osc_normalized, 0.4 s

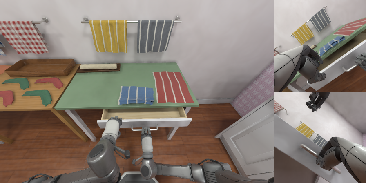R 452 -46 717, 92 0 -38, 38 1 92, 0, tips 18 44 133, 21 55 134, 6 51 134, -11 57 131. L 393 104 867, 37 0 -93, -93 1 -37, 32, tips 15 -27 134, 25 -75 136, 6 -75 135, -11 -75 132. Base. Head 0 46. Camera 136 -1 1427, 70 0 -72, 0 -100 0

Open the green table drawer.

[-0.210, -0.004, 0.007, 0.003, -0.003, -0.005, 1.00, -0.006, -0.001, 0.000, 0.000, 0.000, 0.000, 0.000, 0.000, 0.000, -0.001, -0.006, -0.003, 0.000, -0.002, 0.000, 0.000, 0.000, 0.000, 0.38, 0.000, 0.000, 0.000, 0.000, 0.000, 0.000, 0.000, 0.000, 0.000, 0.000, 0.000, 0.000, 0.000, 0.000, 0.000, 0.000, 0.000]
